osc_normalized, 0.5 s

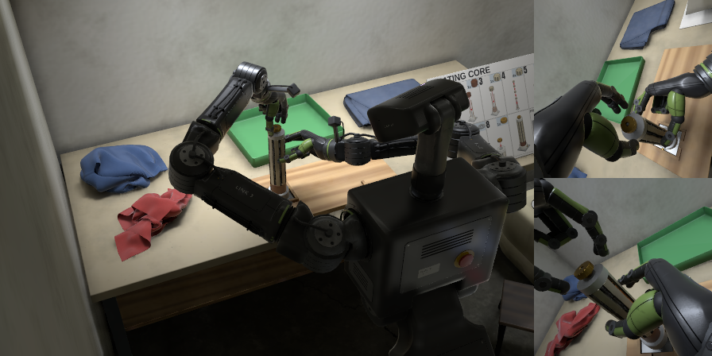R 519 120 173, 24 91 -34, 97 -25 -1, 62, tips 15 9 125, 23 85 129, 7 88 125, -10 42 57, -22 41 52. L 524 128 260, 0 0 -100, -72 69 0, 51, tips 15 -14 124, 24 -80 125, 6 -80 125, -10 -40 66, -21 -39 59. Base. Camera -787 631 1180, 74 -27 -62, -37 -93 -4

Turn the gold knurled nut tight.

[-0.005, -0.030, -0.002, 0.000, 0.000, 0.000, -0.71, -0.001, 0.026, 0.006, -0.002, 0.026, -0.009, 0.001, -0.008, 0.003, 0.001, -0.001, 0.029, 0.003, -0.013, 0.028, -0.017, 0.024, 0.129, -0.001, 0.001, 0.021, -0.07, 0.000, 0.000, 0.000, 0.000, 0.000, 0.000, 0.000, 0.000, 0.000, 0.000, 0.000, 0.000, 0.000, 0.000, 0.000, 0.000, 0.000, 0.000]
